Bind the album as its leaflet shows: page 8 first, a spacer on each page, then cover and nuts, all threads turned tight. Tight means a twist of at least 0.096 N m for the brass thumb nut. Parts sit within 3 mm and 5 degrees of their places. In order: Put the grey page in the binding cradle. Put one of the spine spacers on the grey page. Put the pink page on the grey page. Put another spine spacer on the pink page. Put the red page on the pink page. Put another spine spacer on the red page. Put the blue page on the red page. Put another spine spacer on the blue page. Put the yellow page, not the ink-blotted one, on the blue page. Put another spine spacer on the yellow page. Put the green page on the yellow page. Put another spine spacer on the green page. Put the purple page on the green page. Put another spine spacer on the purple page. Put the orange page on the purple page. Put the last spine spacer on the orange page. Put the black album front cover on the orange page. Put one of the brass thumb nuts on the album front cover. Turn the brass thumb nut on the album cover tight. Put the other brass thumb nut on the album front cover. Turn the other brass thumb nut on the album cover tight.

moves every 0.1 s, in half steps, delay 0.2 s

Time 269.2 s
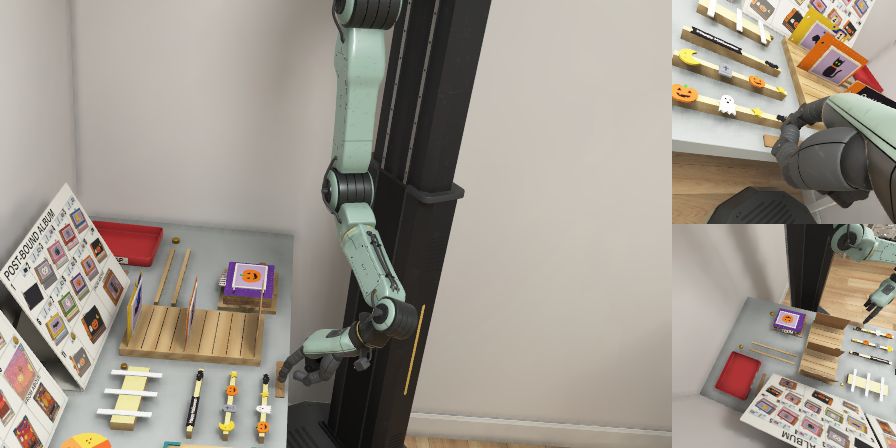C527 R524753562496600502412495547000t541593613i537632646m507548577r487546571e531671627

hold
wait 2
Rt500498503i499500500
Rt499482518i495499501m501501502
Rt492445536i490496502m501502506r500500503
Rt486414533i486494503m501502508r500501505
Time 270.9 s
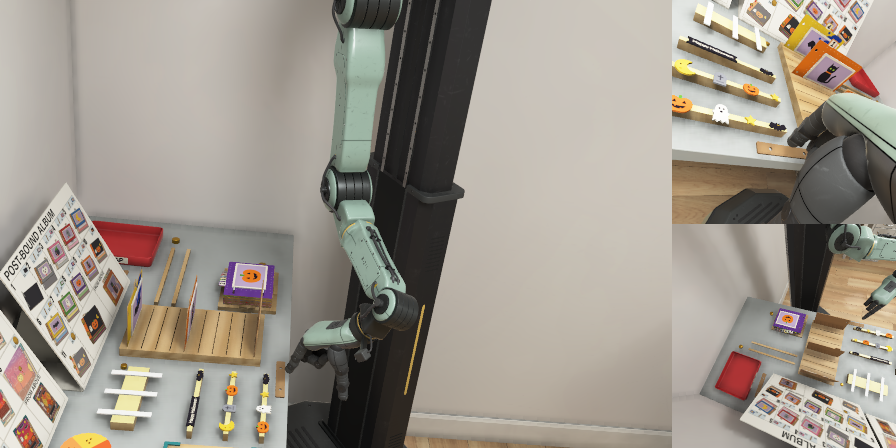C527 R523750562496600502411495546069t520497649i520617651m508553590r487549580e530671630

R482468516499494499500t500509499
R477468522500490500500t500510494i500496499
R471470528500488500500t501511486i500493499
R465484535500486497500t502510483i500490496
R459498538500486497500i500490490
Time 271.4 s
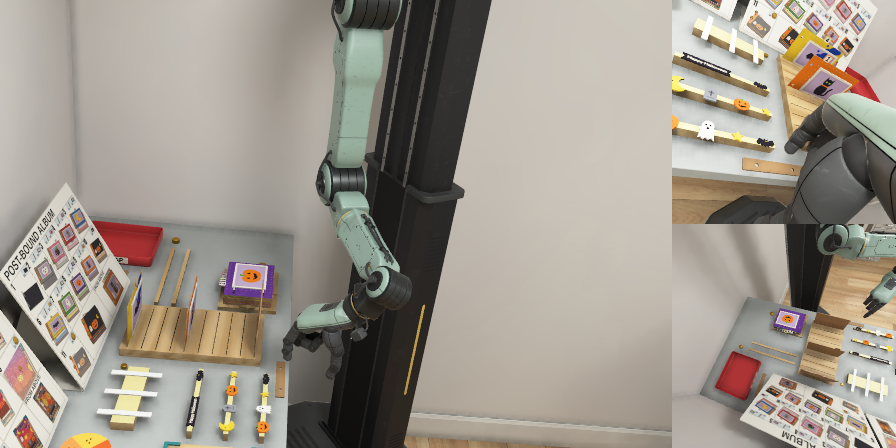C527 R518741567497600502408496540047t520514645i520607650m508553590r487549580e526671641

R465516535499486499500t501506492i501490485
R470532529499488499500t501508497i502491485
R477542522499490499500t500506498i502491490
R482546516497492500500t500505500i501491496
R485544513499496501500t499502501i500498500
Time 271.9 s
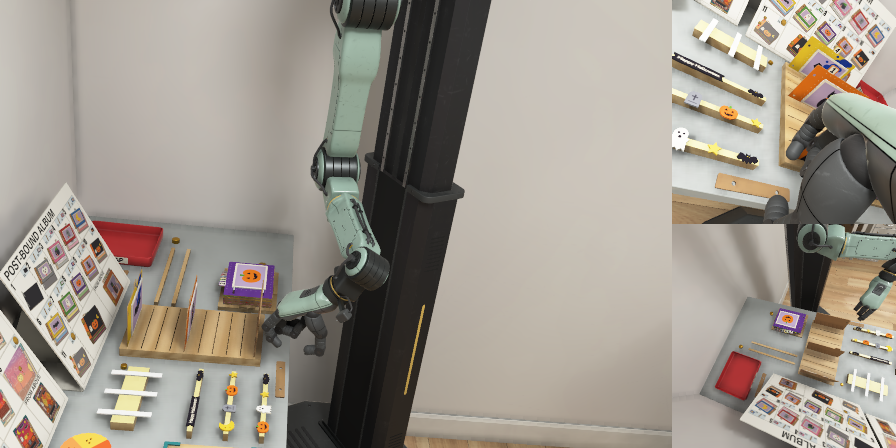C527 R509745576500600501404499528025t522527629i522590633m508553590r487549580e524670655

R489538512500496500500t500500499i500498498m500500498r500500499
R492530509t500498500i500498500m500500499r499500500
R492524509t501502500i501495500
R495518506500498500500t500503500m500500501
R497512503t500504500
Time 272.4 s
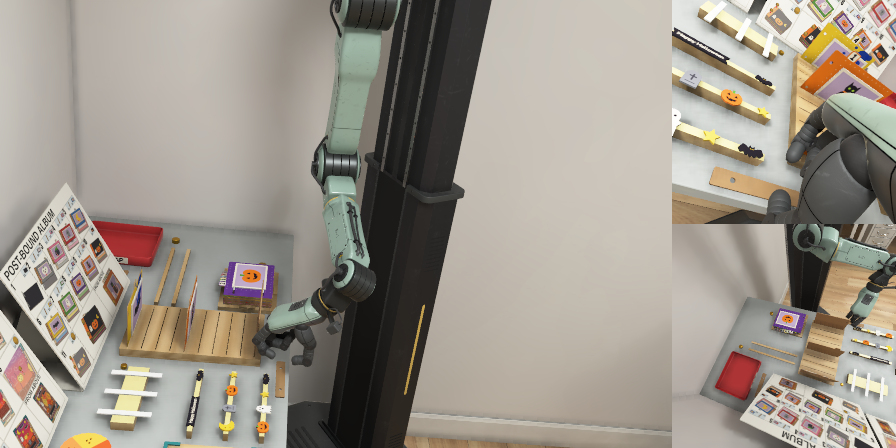C527 R505756580500600501403500524020t522528629i523583630m508553589r486549579e525669656

R499506501t500504498i500495498m500500499r501500499
Rt500499500i500499500m500500501r501500500
Rm500500501
Rt500500501i500502501m500500501
R500502500
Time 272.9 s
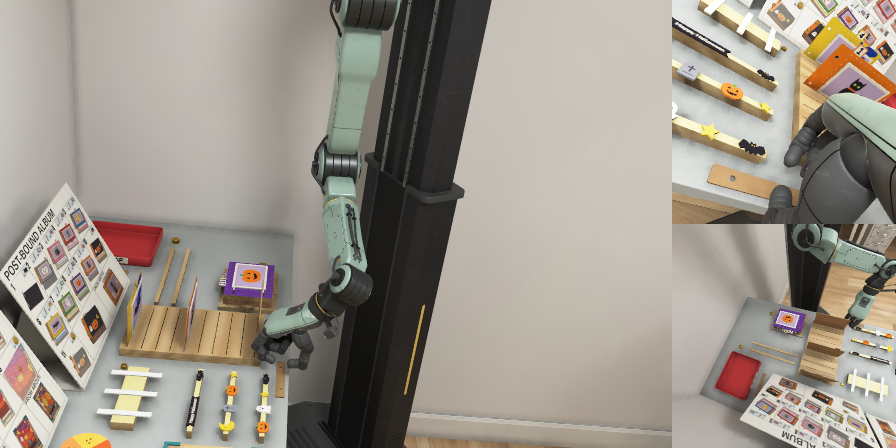C527 R505758580500600501403500523014t522532628i523578630m508553589r487549579e525669657

R501512496
R501524493500498500500
R501530493
R500530494
R500524497
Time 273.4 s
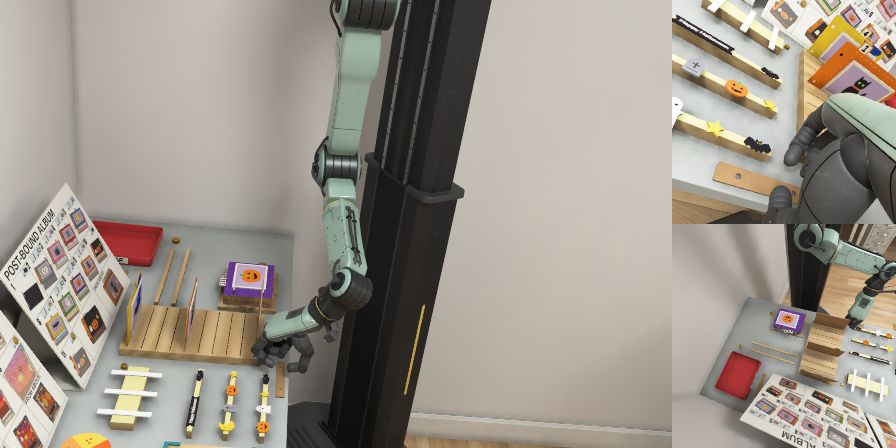C527 R505763579500600501402500522014t522533629i523579631m508553590r487549580e525670654

R500516500
R500508500
R500504500
hold
hold
